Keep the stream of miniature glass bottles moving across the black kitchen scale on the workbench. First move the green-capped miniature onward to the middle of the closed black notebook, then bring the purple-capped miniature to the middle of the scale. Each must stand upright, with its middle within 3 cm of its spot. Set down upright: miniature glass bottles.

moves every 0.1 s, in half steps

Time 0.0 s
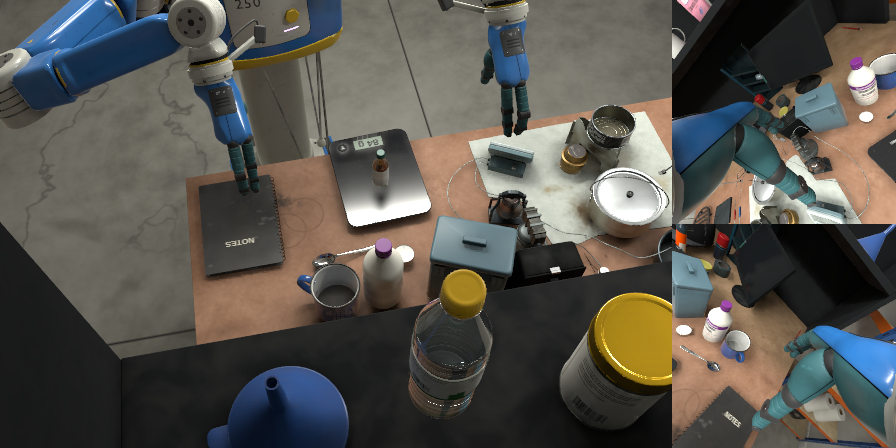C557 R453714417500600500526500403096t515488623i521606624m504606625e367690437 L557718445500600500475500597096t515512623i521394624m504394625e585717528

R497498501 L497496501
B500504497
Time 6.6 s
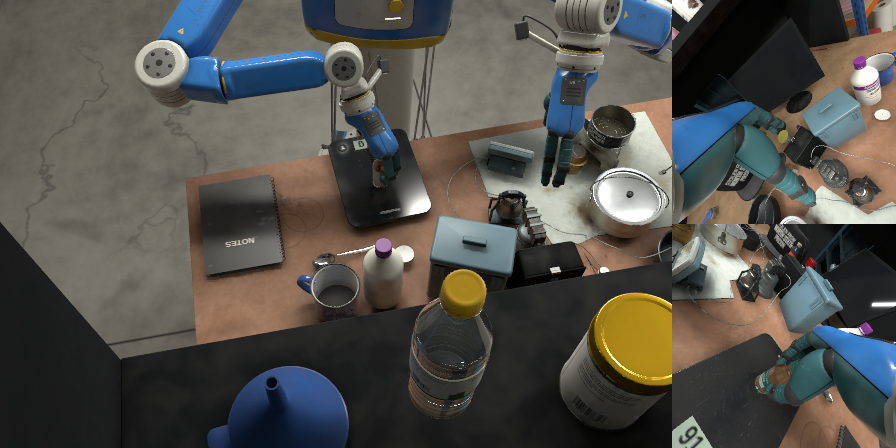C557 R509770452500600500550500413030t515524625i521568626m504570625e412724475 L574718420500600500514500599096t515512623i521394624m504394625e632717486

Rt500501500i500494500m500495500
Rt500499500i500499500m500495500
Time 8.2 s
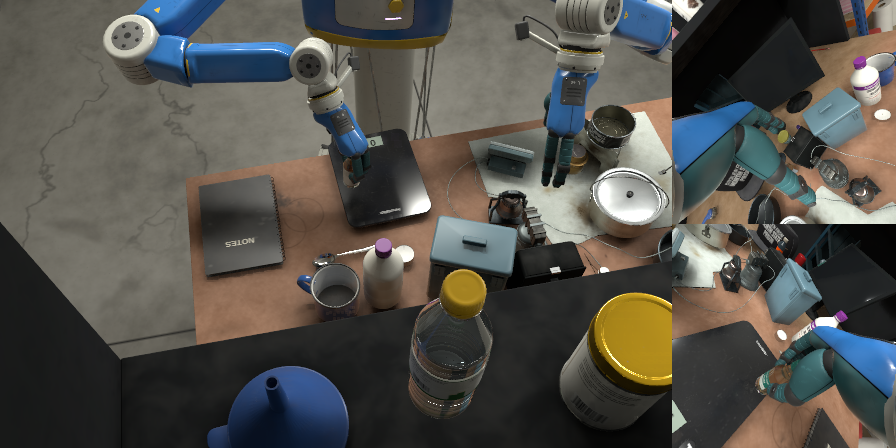C557 R492763447500600500549500413024t515525624i522564625m504565625e397716484 L574718420500600500514500599096t515512623i521394624m504394625e632717486

R391496471500504500500i499489497
R392496469500506500500
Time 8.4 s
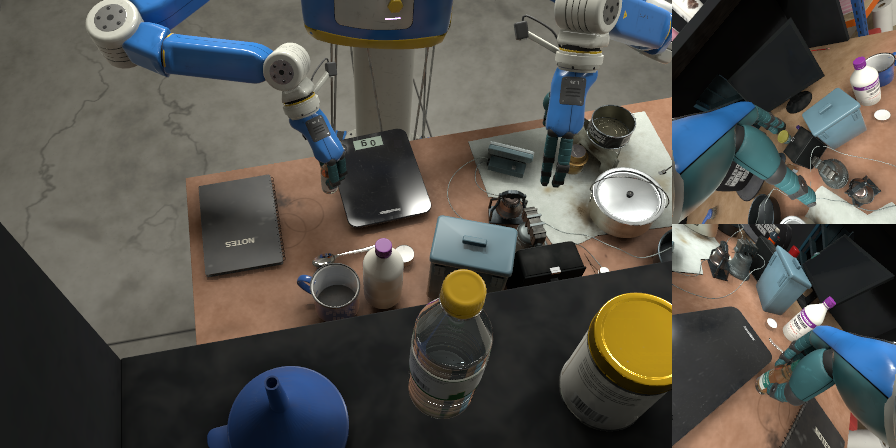C557 R484763445500600500548500412024t515525624i522564626m504565625e390712492 L574718420500600500514500599096t515512623i521394624m504394625e632717486

R392498469500506500500
R389498470500506500500
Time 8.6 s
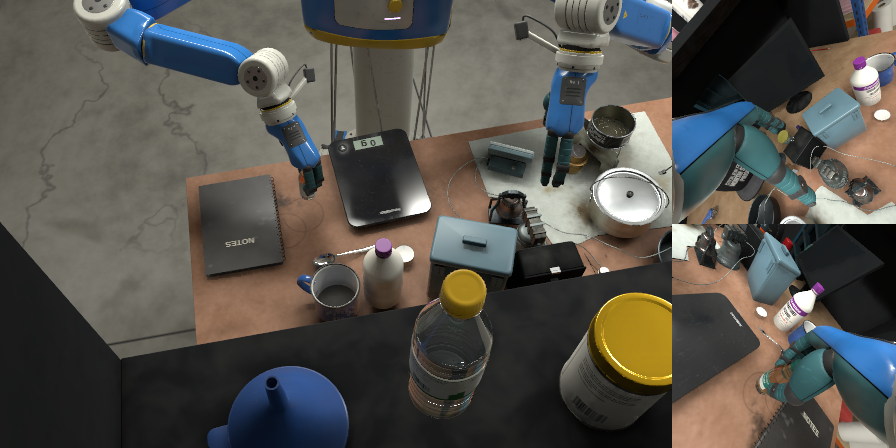C557 R474763442500600500546500411024t515526624i522564626m504565625e385708499 L574718420500600500514500599096t515512623i521394624m504394625e632718486

R389500470500506500500
R391500471
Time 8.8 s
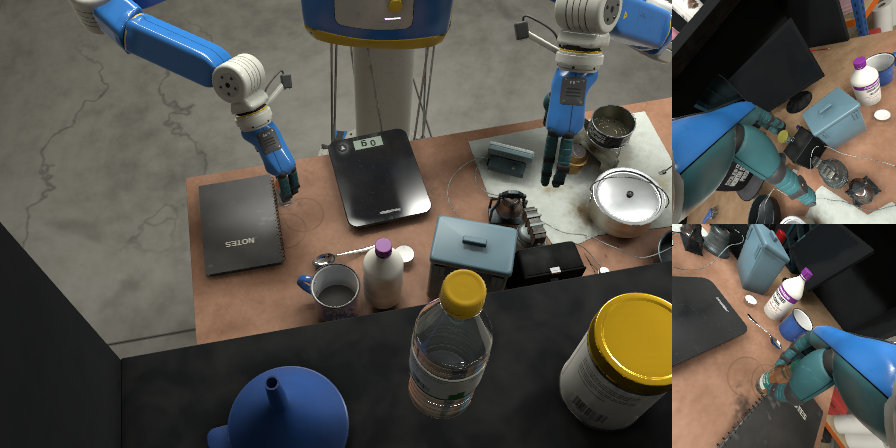C557 R460763438500600500544500410024t515526624i521564626m504565625e381705507 L574718420500600500514500599096t515512623i521394624m504394625e632718486

R399504472500504500500
R413506476
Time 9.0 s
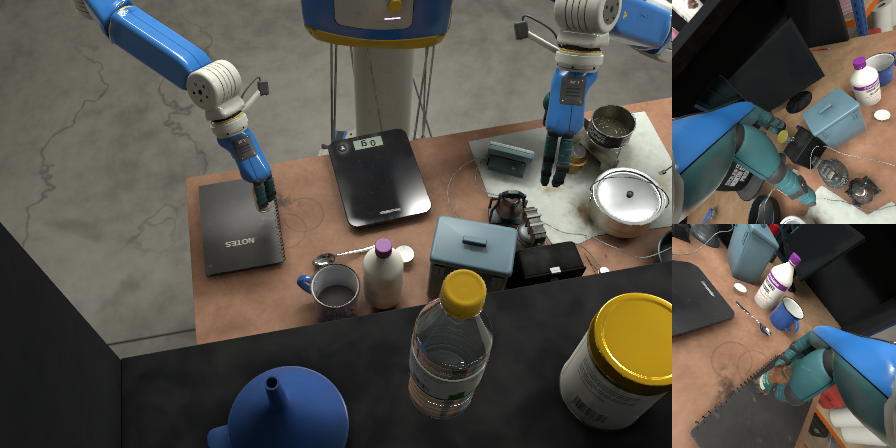C557 R450763435500600500543500410024t515526624i521564626m504565625e378702512 L574718420500600500514500599096t515512623i521394624m504394625e632717486

R434512482
R459514489499502502500
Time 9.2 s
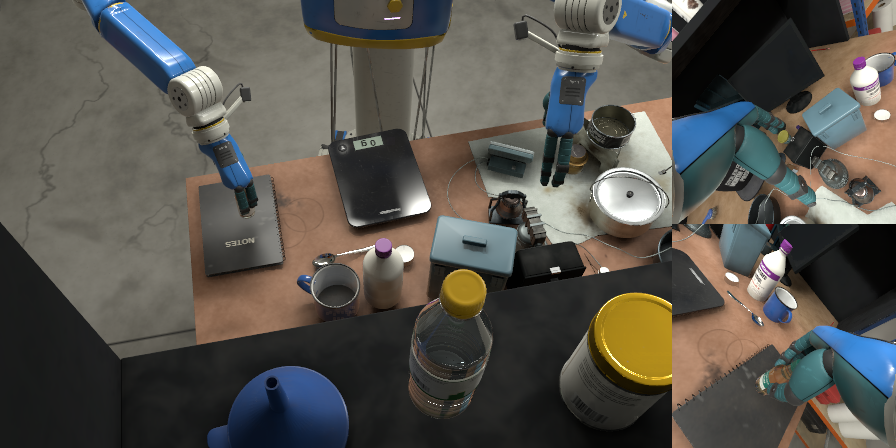C557 R443765433500600500543500410024t515526624i521564626m504565625e377701515 L574718420500600500514500599096t515512623i521394624m504394625e632717486

R478512495
hold
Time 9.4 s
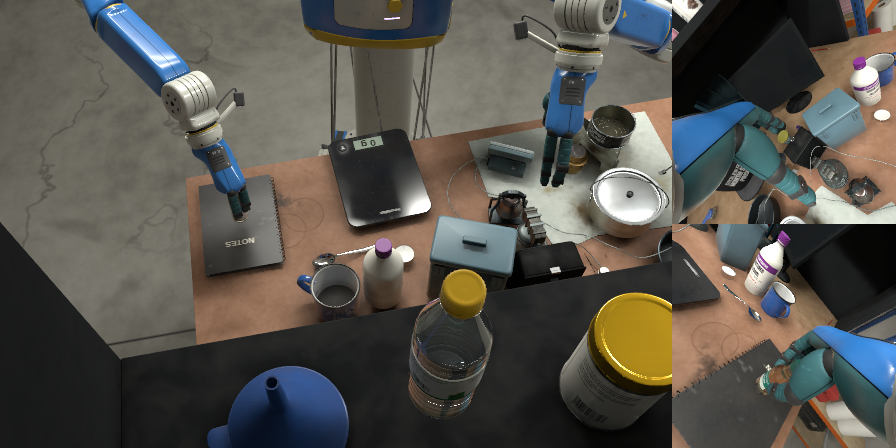C557 R440766432500600500542500409024t515526624i521564626m504565625e377701516 L574718420500600500514500599096t515512623i521394624m504394625e632717486

R497502501500500500500
hold
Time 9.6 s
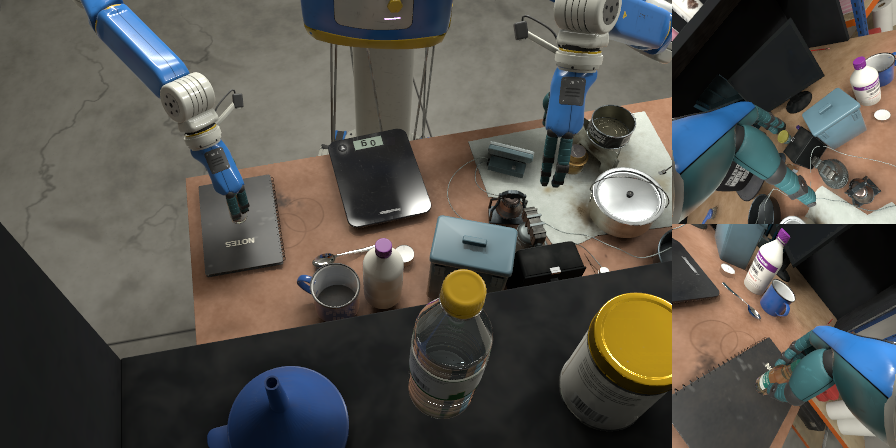C557 R440767432500600500542500409024t515526624i521564626m504565625e377701516 L574718420500600500514500599096t515512623i521394624m504394625e632717486

hold
hold
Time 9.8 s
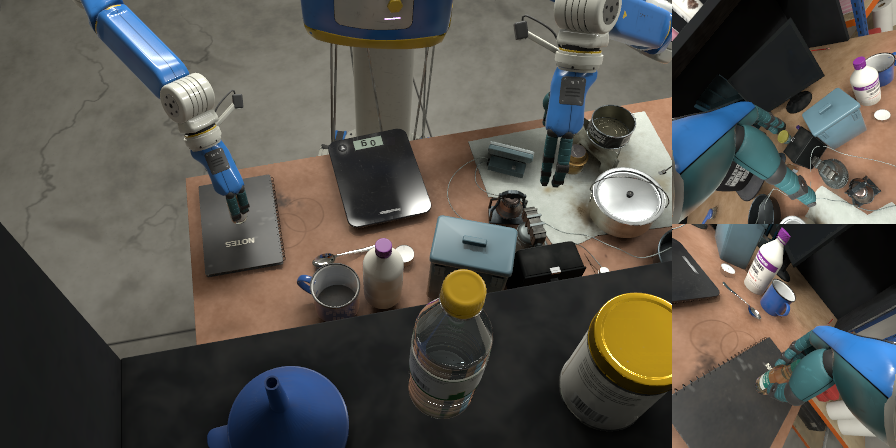C557 R440767432500600500542500409024t515526624i521564626m504565625e377701516 L574718420500600500514500599096t515512623i521394624m504394625e632717486

hold
hold
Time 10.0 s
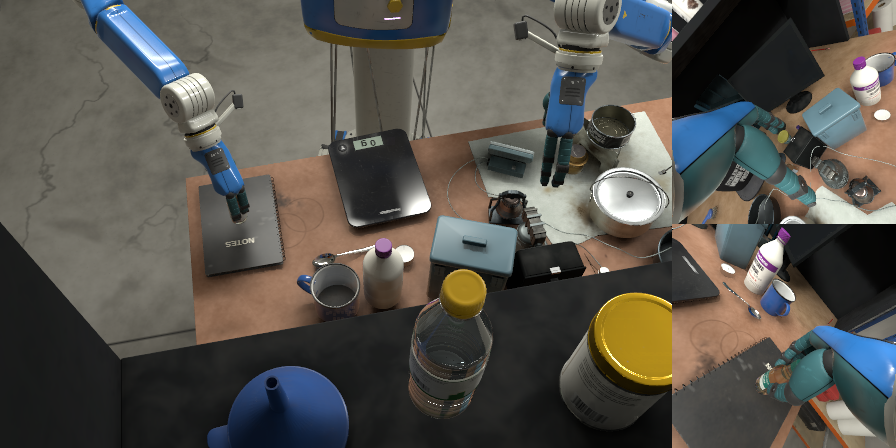C557 R440767432500600500542500409024t515526624i521564626m504565625e377701516 L574718420500600500514500599096t515512623i521394624m504394625e632717486

R501496503
R503496503
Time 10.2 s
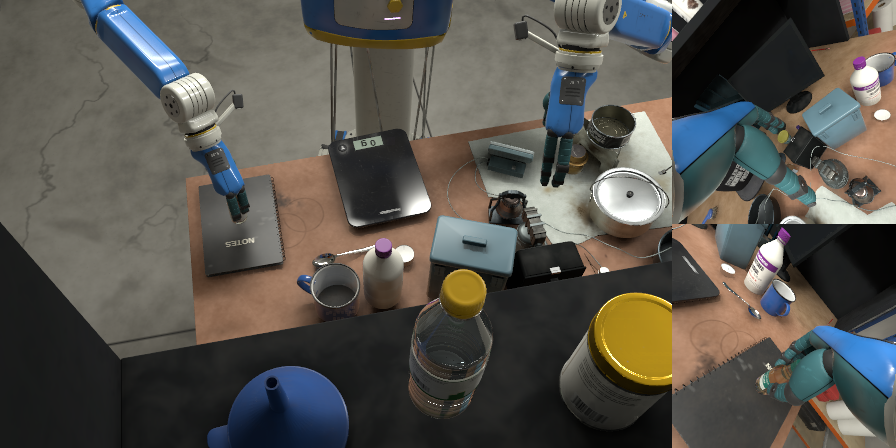C557 R440767432500600500542500409024t515526624i521564626m504565625e377701516 L574718420500600500514500599096t515512623i521394624m504394625e632717486

hold
hold
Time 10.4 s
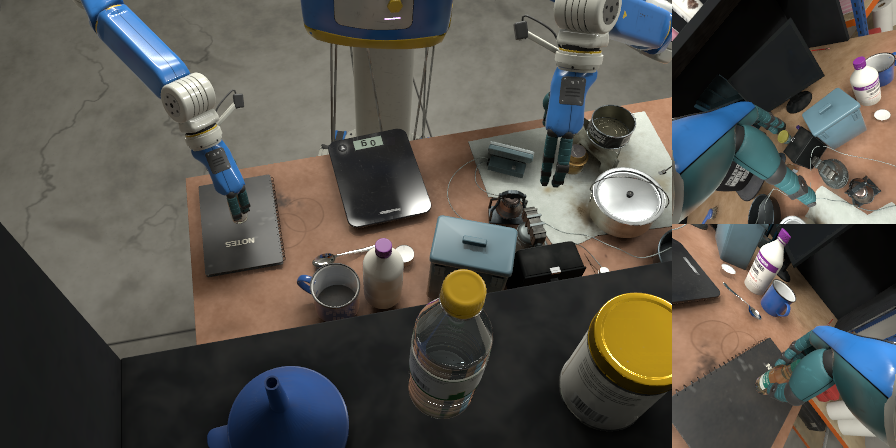C557 R440767432500600500542500409024t515526624i521564626m504565625e377701516 L574718420500600500514500599096t515512623i521394624m504394625e632717486

hold
R499506502
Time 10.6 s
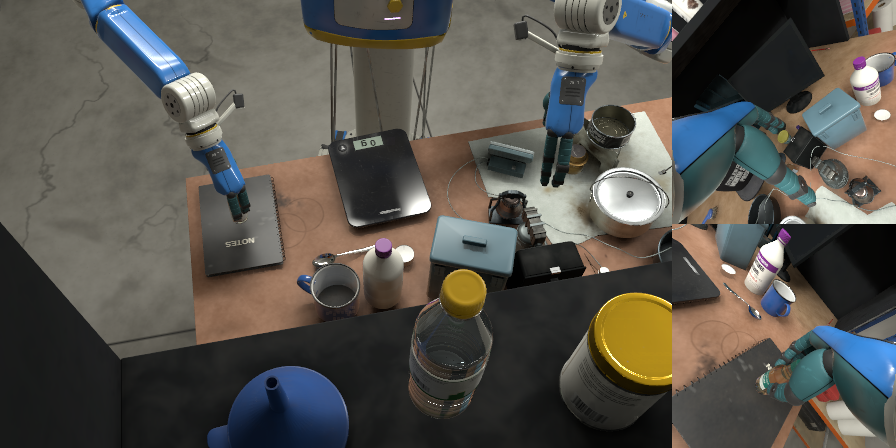C557 R440767432500600500542500409024t515526624i521564626m504565625e377701516 L574718420500600500514500599096t515512623i521394624m504394625e632717486

R499516502
R501520503
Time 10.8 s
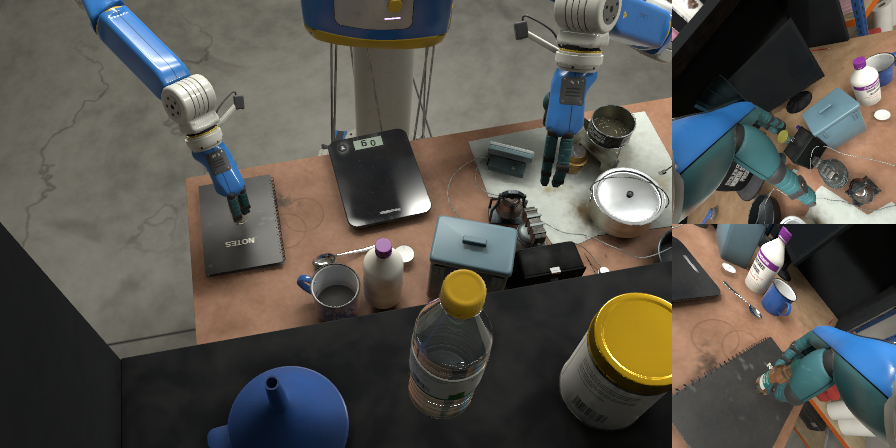C557 R440769432500600500542500409024t515526624i521564626m504565625e377702516 L574718420500600500514500599096t515512623i521394624m504394625e632717486

R501514503t502512497i499491497m501496499
R501506503t501504499i500497499m500499499
